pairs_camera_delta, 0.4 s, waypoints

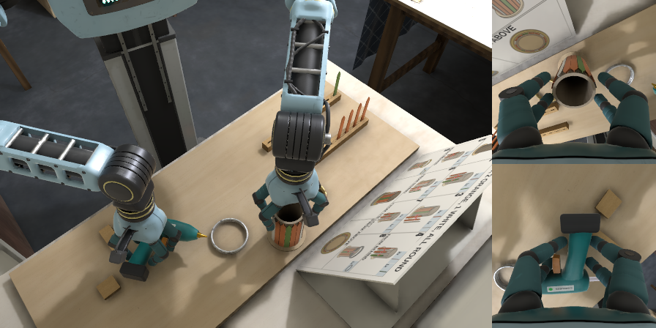R -186 161 750, -6 66 74, -97 -20 10, 30, tips 18 -17 131, 19 29 131, -19 26 131, -19 -38 131. L 80 87 740, 3 57 82, -96 24 -13, 66, tips 19 42 131, 19 -41 131, -19 -41 131, -19 41 131. Base. Camera 777, -3 -57 -82

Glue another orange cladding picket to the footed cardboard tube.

R: position x=+0 y=-1 z=+0 rotation rx=+0.0 ry=+0.1 rz=+0.0 grip=-15 thumb thumb_x=+0 thumb_y=+4 thumb_z=-1 index index_x=+1 index_y=-6 index_z=-1 middle middle_x=+2 middle_y=-8 middle_z=-2 ring ring_x=+1 ring_y=+7 ring_z=-1 | L: position x=-20 y=-33 z=-30 rotation rx=-7.6 ry=+7.2 rz=-1.0 grip=-19 thumb thumb_x=+0 thumb_y=-12 thumb_z=+0 index index_x=+0 index_y=+12 index_z=+0 middle middle_x=+0 middle_y=+12 middle_z=+0 ring ring_x=+0 ring_y=-13 ring_z=+0 | base forward=+0 left=+0 turn_left=+0.0
